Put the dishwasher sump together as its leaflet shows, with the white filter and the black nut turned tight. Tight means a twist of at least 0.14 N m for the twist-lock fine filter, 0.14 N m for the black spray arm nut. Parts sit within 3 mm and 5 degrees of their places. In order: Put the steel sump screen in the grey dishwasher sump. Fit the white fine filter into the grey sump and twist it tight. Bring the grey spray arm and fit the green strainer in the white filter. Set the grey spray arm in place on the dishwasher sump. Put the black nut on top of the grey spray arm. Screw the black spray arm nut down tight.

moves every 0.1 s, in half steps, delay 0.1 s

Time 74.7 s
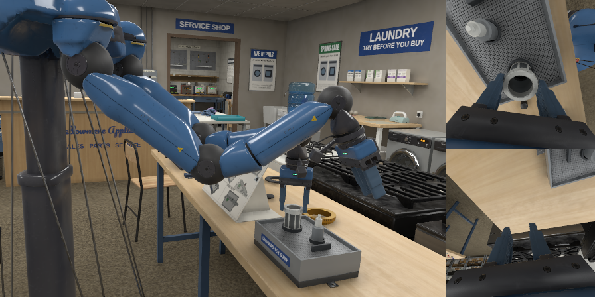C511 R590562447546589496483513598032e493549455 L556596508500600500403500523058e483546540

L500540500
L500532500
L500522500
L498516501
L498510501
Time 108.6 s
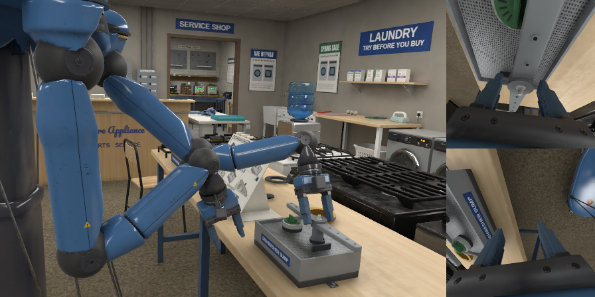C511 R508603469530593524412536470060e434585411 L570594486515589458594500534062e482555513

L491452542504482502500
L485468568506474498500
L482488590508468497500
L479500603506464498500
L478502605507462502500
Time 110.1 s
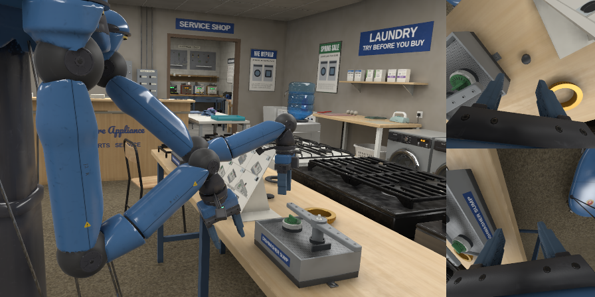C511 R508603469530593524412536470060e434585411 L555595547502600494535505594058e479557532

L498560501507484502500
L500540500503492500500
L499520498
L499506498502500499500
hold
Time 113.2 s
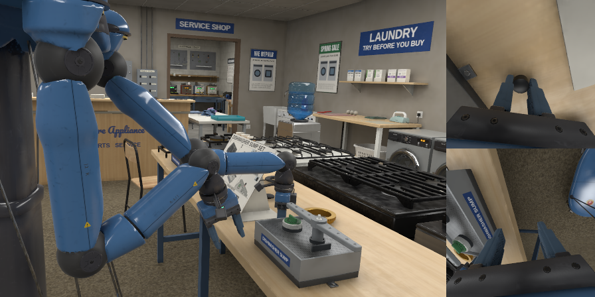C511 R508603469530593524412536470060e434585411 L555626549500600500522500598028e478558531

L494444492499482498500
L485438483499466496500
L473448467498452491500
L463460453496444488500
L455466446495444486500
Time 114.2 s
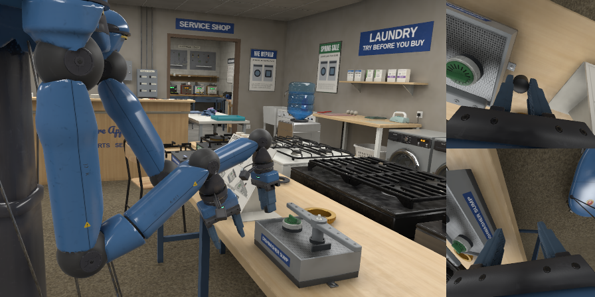C511 R508603469530593524412536470060e434585411 L540603529519598500446510584028e455575521

L490470440486436495500
L505470439484434499500
L524472442482436503500
L538474444485438506500
L551474448487438510500
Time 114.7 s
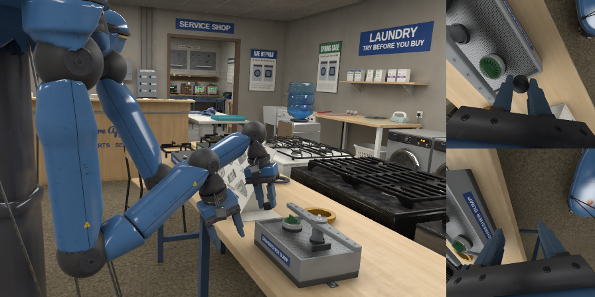C511 R508603469530593524412536470060e434585411 L539594512523597500409521536028e455575515

L558474450487440512500
L562474452490440513500
L562474452492440513500
L562474452494440512500
L561474455494442512500
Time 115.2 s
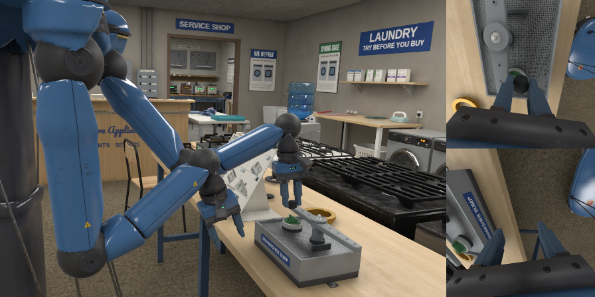C511 R508603469530593524412536470060e434585411 L555587498511599501403510477028e476561508

L557480456496446511500
L550488463497452510500
L535500474499466506500
L521510485500480503500
L508510494
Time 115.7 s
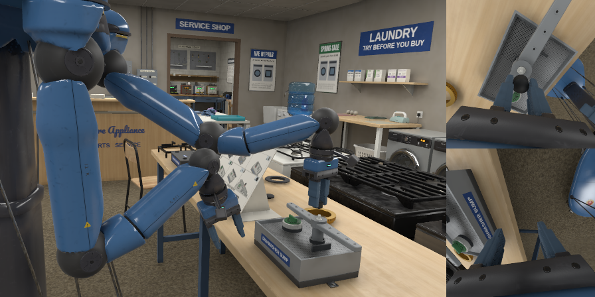C511 R508603469530593524412536470060e434585411 L569584487500600500424500435028e492540502

L502504499499498498500
hold
hold
L498508501
L497516502
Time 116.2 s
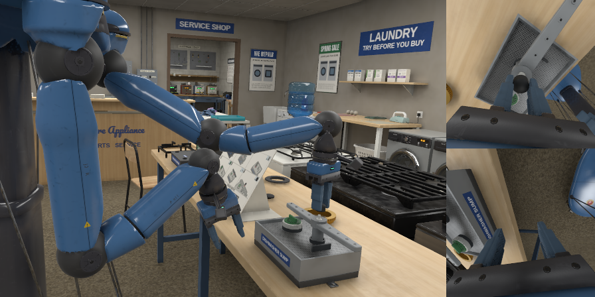C511 R508603469530593524412536470060e434585411 L570585487500600500426500432028e493539501

L497516502
L498514501
L499512498
L499510498
hold
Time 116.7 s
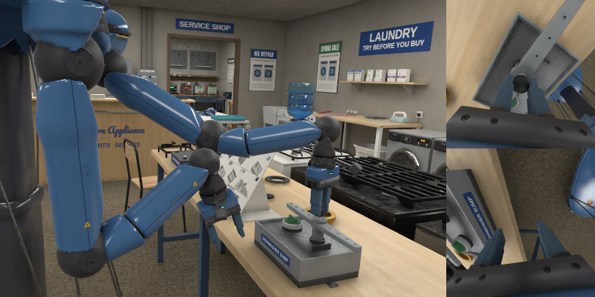C511 R508603469530593524412536470060e434585411 L570589487500600500426500432028e492540501

hold
L500502503
hold
L500502503500504500500
R500500500 L500502503500528500500
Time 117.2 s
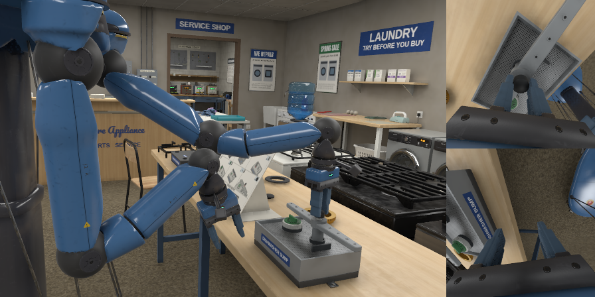C511 R508603469530592524412536470060e434585411 L570589486500600500426500433028e492540501

L500502503500554500500
L500502503500570500500
L500500503500578500500
L500502503500582500500
L500502503500584500500
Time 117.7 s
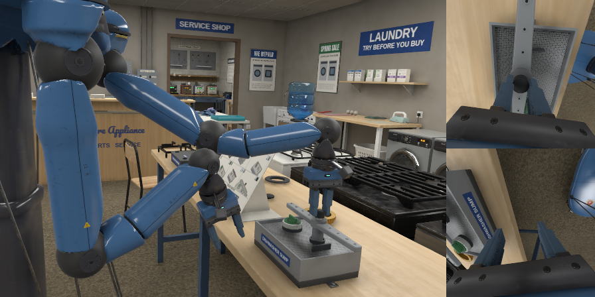C511 R508603469530593524412536470060e434585411 L570590486500600500401500484028e492540501

L500502503500584500500
L498500501500584500500
L497502502500582500500
L497502502500582500500
L497502502500584500500
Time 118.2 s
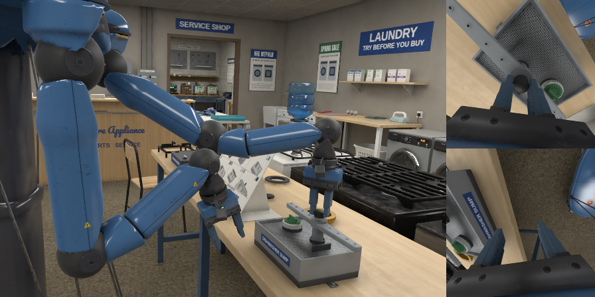C511 R508603469529593524412536470060e434585411 L570590486500600500420500560028e492540501

L497502502500584500500
L497502502500582500500
L497502502500582500500
L497504502500584500500
L498504504500584500500
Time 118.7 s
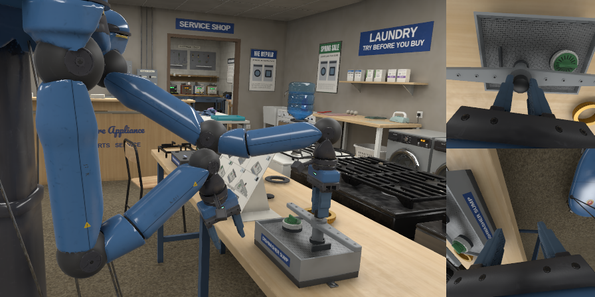C511 R508603469530593524412536470060e434585411 L570590486500600500486500599028e492540501

L498504504500582500500
L498504504500582500500
L498504504500584500500
L496504505500584500500
L496504505500582500500
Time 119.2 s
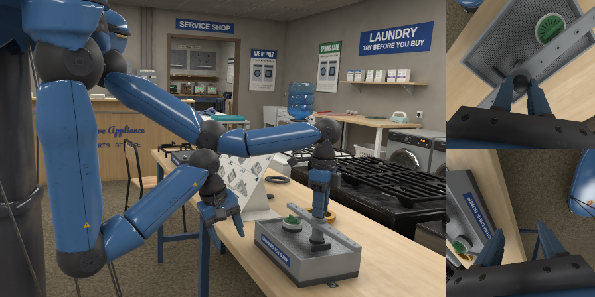C511 R508603469530592524412536470060e434585411 L570590486500600499561500579028e492540501

L496504505502582499500
L496502505503584500500
L498504504501584502500
L498502504500582500500
L499504506502582499500
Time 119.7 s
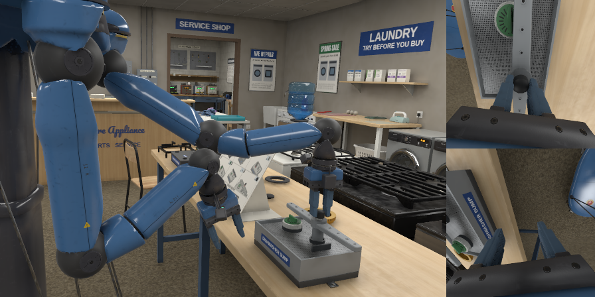C511 R508603469530592524412536470060e434585411 L570590486500600499599500512028e492540501

L499504506502582499500
L499502506500582500500
L499502506500584500500
L499504506502584499500
L499502506502572499500
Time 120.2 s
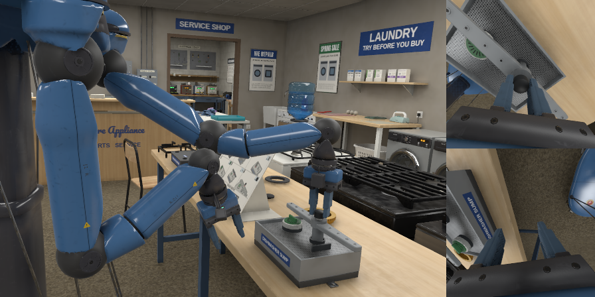C511 R508603469530592524412536470060e434585411 L570590486500600499578500438028e492540501

L499502506500540500500
L499502506500512500500
hold
hold
L500500503500500500513
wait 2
L500500503
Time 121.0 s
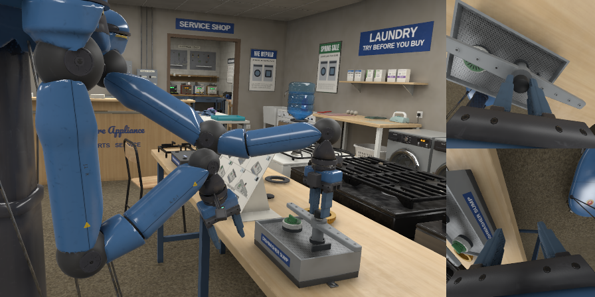C511 R508603469530593524412536470060e434585411 L570590486500600499560500420028e492540501

hold
L500498500
L500498500500488500500
L500500500500448500500
L500502500500410500500
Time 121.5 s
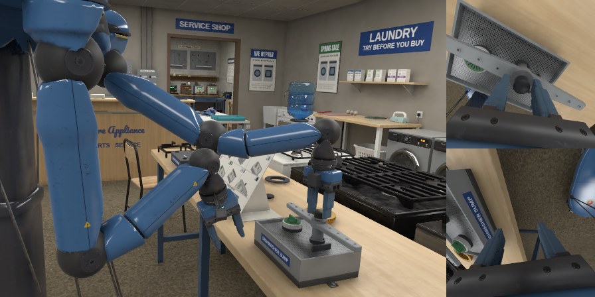C511 R508603469530593524412536470060e434585411 L570590487500600500563500422041e492540501

L498502501500398500500
L498500501500396500500
L500498500500396500500
L500498500501396502500
L500498500501396502500
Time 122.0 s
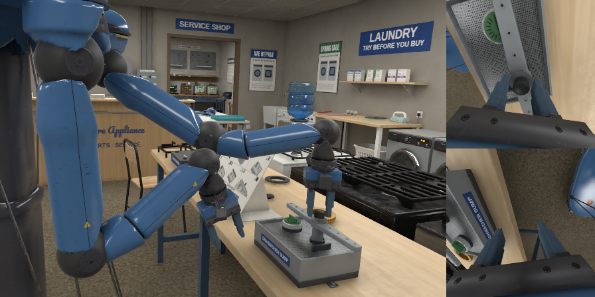C511 R508603469530593524412536470060e434585411 L570590487500600500600500505041e492541501

L500500500500396500500
L500500500500396500500
L500500500500396500500
L500498500500396500500
L498500501500396500500
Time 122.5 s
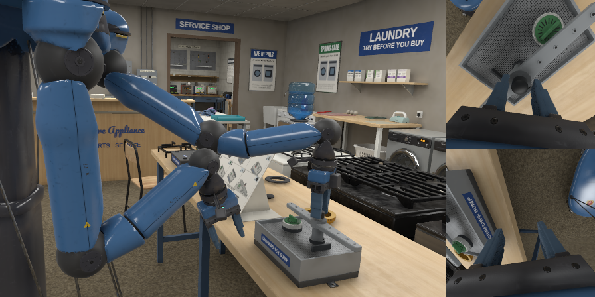C511 R508603469530593524412536470060e434585411 L570590487500600500549500587041e492540501

L500498500500398500500
L500500500500396500500
L500498500500396500500
L498500501500396500500
L500500500499396498500
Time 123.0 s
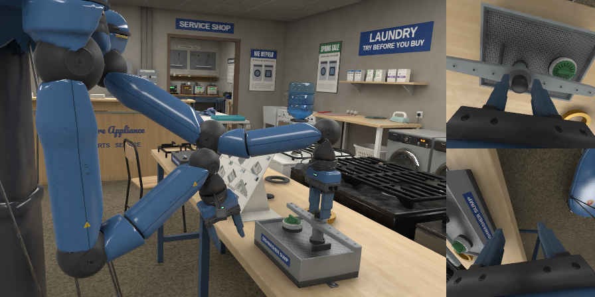C511 R508603469530593524412536470060e434585411 L570590487500600500454500589041e492540501

L499500498500396500500
L499498498500396500500
L500498500500396500500
L498500501500396500500
L500498500500396500500
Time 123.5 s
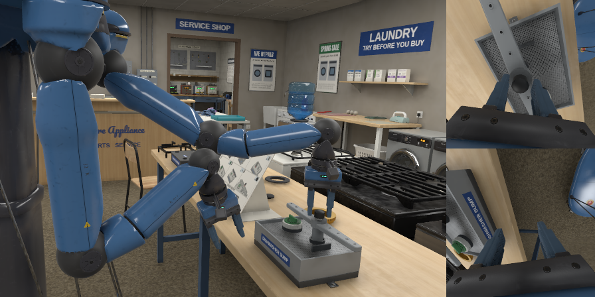C511 R508603469530593524412536470060e434585411 L570590487500600500400500508041e492540501

L500498500500398500500
L500498500500410500500
L500500500500448500500
hold
hold
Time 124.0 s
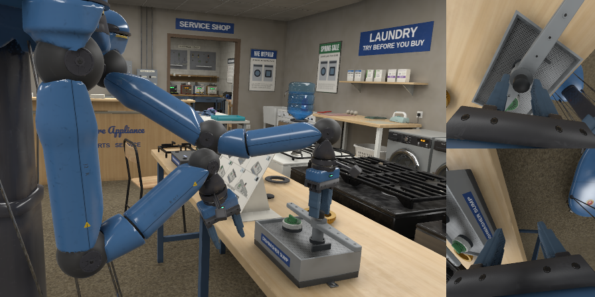C511 R508603469530593524412536470060e434585411 L570590487500600500426500433041e492540501

L498500501500502500477
hold
hold
hold
hold
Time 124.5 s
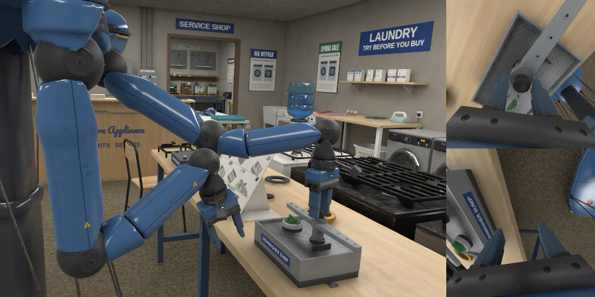C511 R508603469530593524412536470060e434585411 L570590487500600500426500433037e492540501

hold
L503498500500512500500
L503498500499552498500
L502498499499588498500
L500498500500602500500
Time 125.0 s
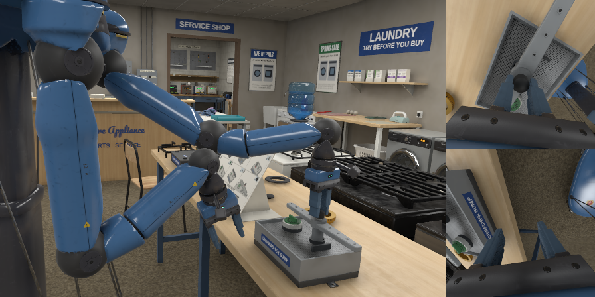C511 R508603469530593524412536470060e434585411 L570590487500600500415500447028e492540502

L500498500500604500500
L500498500499604498500
L499498498499604498500
L497498500500604500500
L497498500500606500500
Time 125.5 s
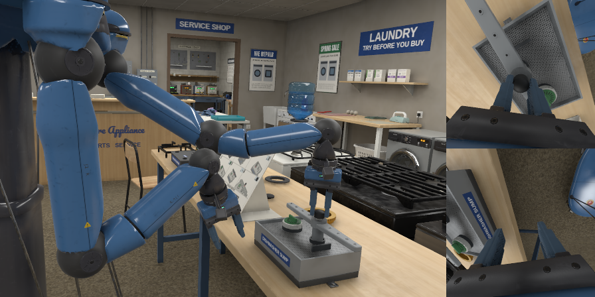C511 R508603469529593524412536470060e434585411 L570590487500600500409500542028e492540502

L496498501499606498500
L496498501499604498500
L496498501500604500500
L494498502500604500500
L494498502500604500500
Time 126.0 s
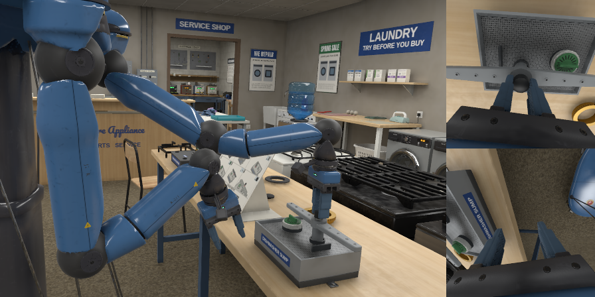C511 R508603469529593524412536470060e434585411 L571590486500600500487500599028e492540501

L495498504500604500500
L494498505500604500500
L494498505501604502500
L495498506501604502500
L495498506502604499500
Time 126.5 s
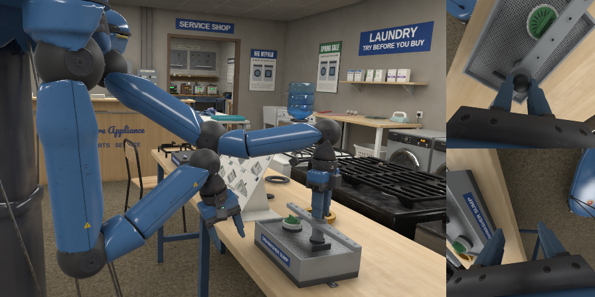C511 R508603469529593524412536470060e434585411 L571590486500600499577500564028e492540501

L496498508502602499500
L496498508503602500500
L499498508502604499500
L499498508502604499500
L499498508502604499500
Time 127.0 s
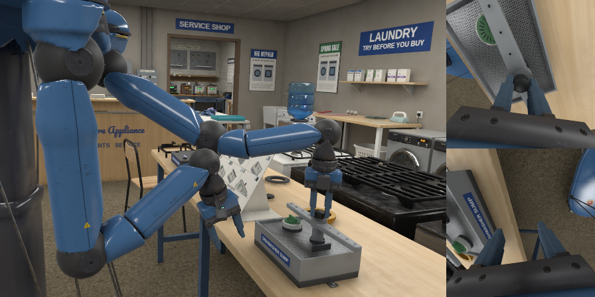C511 R508603469530592524412536470060e434585411 L570590486500600499595500470028e492540501

L500498507502590499500
L500498507502550499500
hold
hold
L498500501500500500500
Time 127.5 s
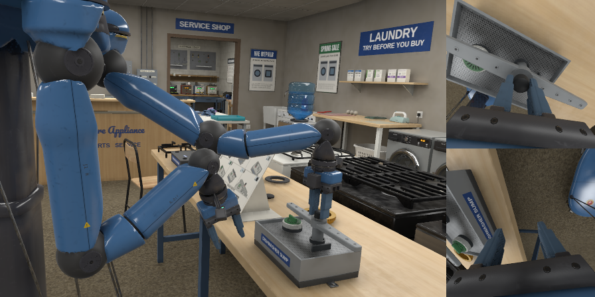C511 R508603469530592524412536470060e434585411 L570590486500600500559500420028e492540501

hold
hold
L500500503
hold
L500500500500500500500
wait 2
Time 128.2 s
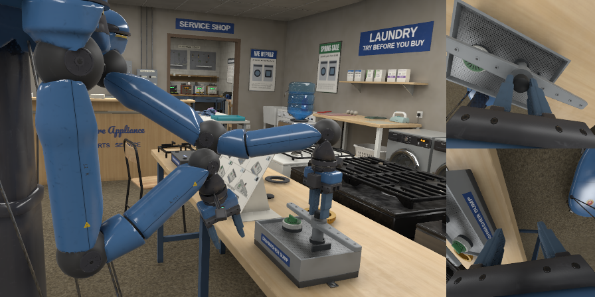C511 R508603469530593524412536470060e434585411 L570590486499600500559500419028e492540501

hold
L500500500500500500512
hold
hold
hold
hold
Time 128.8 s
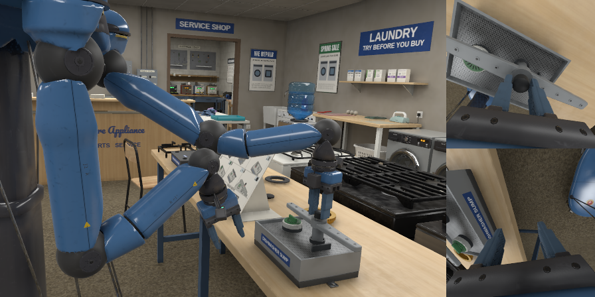C511 R508603469530593524412536470060e434585411 L570591486499600500559500419038e492540501

hold
L498498501500482500500
L501498504500442500500
L502498506500408500500
L501498502500398500500
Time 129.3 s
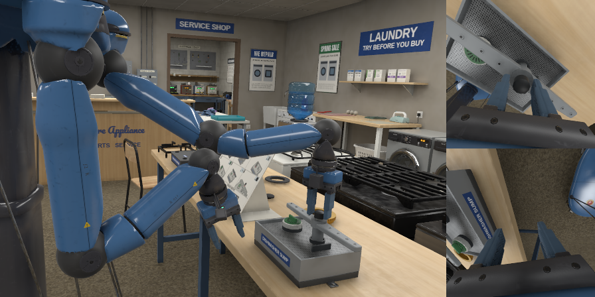C511 R508603469530593524412536470060e434585411 L570590486500600500580500441040e492540501

L500500500500396500500
L500500500500396500500
L500498500500396500500
L500498500500396500500
L500500500501396502500
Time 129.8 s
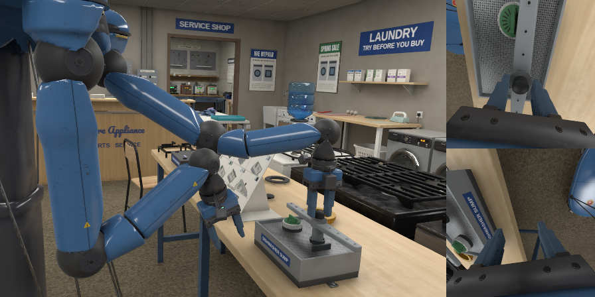C511 R508603469530593524412536470060e434585411 L570590487500600499593500536040e492540502

L500500500501396502500
L499498498500396500500
L497500500500396500500
L498500501500396500500
L500498500500396500500
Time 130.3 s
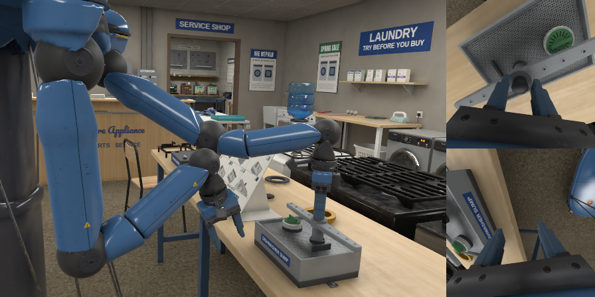C511 R508603469530593524412536470060e434585411 L570590487500600500520500598040e492540501

L500498500500396500500
L500498500500396500500
L500500500500396500500
L500500500500396500500
L500500500500396500500
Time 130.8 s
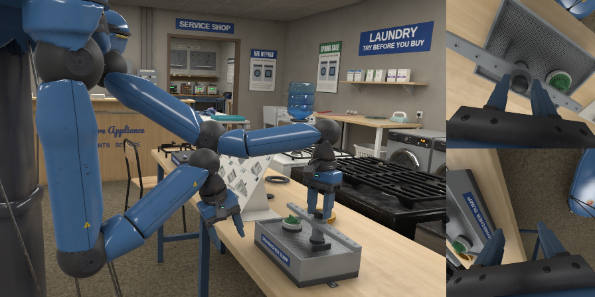C511 R508603469530593524412536470060e434585411 L570590487500600500428500569040e492540501

L500498500500396500500
L500498500500396500500
L500500500500396500500
L498500501500396500500
L498500501500396500500
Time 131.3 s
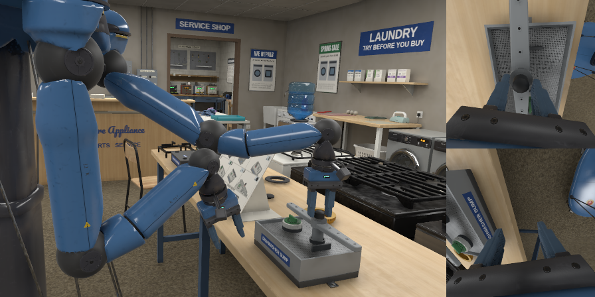C511 R508603469530593524412536470060e434585411 L570590487500600500403500476040e492540501

L499500498500414500500
L499500498500454500500
L500498500
hold
L500500500500500500478
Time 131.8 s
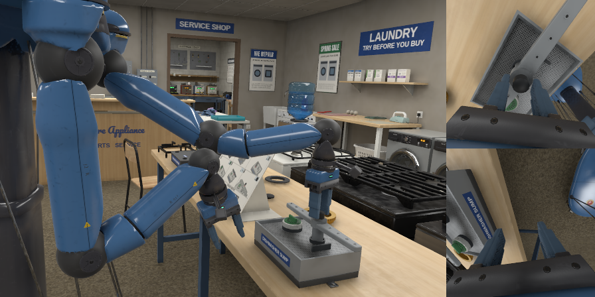C511 R508603469530593524412536470060e434585411 L570590487500600500426500432040e492540501

hold
hold
L500498500
hold
hold
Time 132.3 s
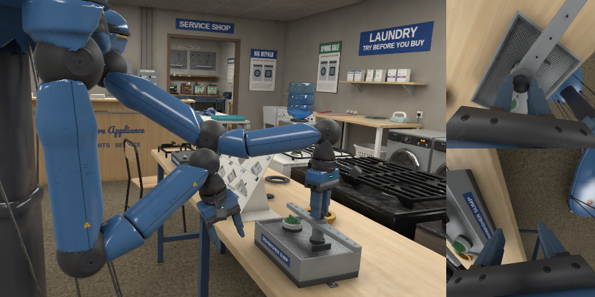C511 R508603469530593524412536470060e434585411 L570590486500600500427500432028e492540501

L500498500499518498500
L500498500499558498500
L500498500500590500500
L500498500500602500500
L500498500500604500500
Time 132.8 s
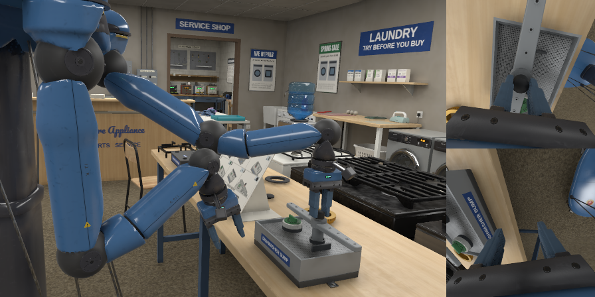C511 R508603469530593524412536470060e434585411 L570591487500600500403500475028e492540501

L498498501500604500500
L498498501499604498500
L497498500500604500500
L497498500500604500500
L497498500499606498500
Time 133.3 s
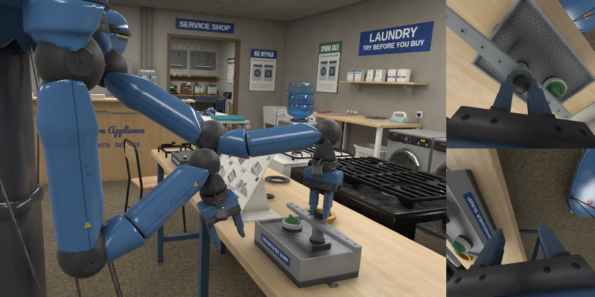C511 R508603469529593524412536470060e434585411 L570591486500600500427500568028e492540501

L496498501499606498500
L496498501500604500500
L496498501500602500500
L497498502500604500500
L497498502500604500500
